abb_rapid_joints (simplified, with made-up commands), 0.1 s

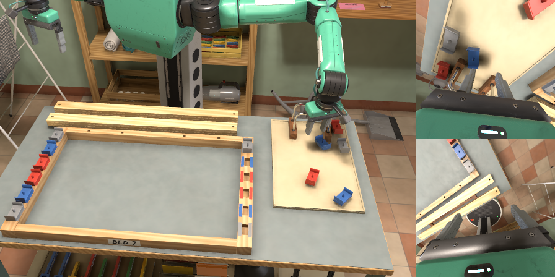R joints 114 36 -89 110 -66 97 -105, 486 -120 322, 0 0 -100, 0 -100 0, 110. L joints 78 116 -90 96 -81 88 24, 227 738 92, -12 -13 -98, 70 -71 0, 45. Torso joints 596. Base. Camera 1377 936 1012, -67 -35 -65, -46 89 0
T_ROB_R: MoveAbsJ [114.5,36.3,-89.2,110.0,-66.1,97.4,-104.6], v10, fine, tool0;
T_ROB_R: g_MoveTo 110.0;
T_ROB_L: MoveAbsJ [77.6,115.9,-89.7,96.1,-81.3,87.8,24.0], v10, fine, tool0;
T_ROB_L: g_MoveTo 44.6;
Set_torso [596.4];
Set_base [0.0,0.0,0.0];

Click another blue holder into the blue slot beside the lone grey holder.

T_ROB_R: MoveAbsJ [114.4,36.4,-89.2,110.0,-66.1,97.4,-104.6], v10, fine, tool0;
T_ROB_L: MoveAbsJ [76.7,115.4,-91.8,90.2,-79.7,87.1,21.1], v300, fine, tool0;
Set_base [0.0,0.1,0.0];
